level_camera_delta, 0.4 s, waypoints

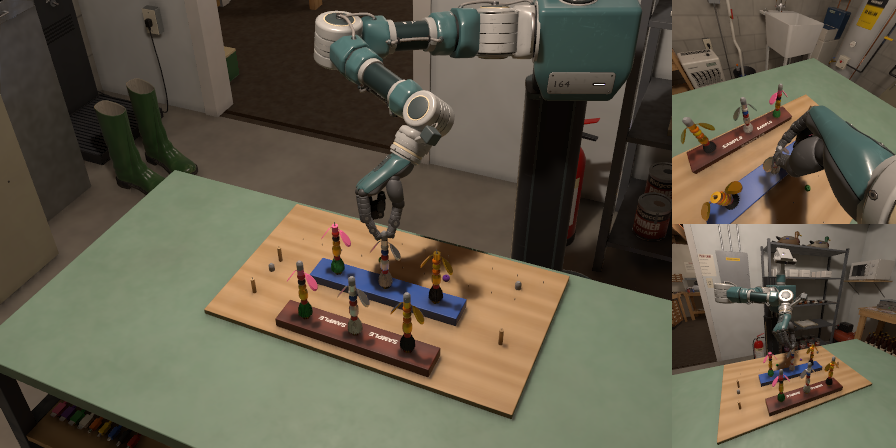R 27 894 1100, 6 89 -45, -99 0 -13, 0, tips 14 35 124, 16 57 125, 6 44 70, -10 40 62, -21 40 56. Base. Camera 1054, -4 62 78, 100 6 0

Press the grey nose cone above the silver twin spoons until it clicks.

R500496499500500500499t502510497i502492497m500500496r500500496l500501497 B500500500
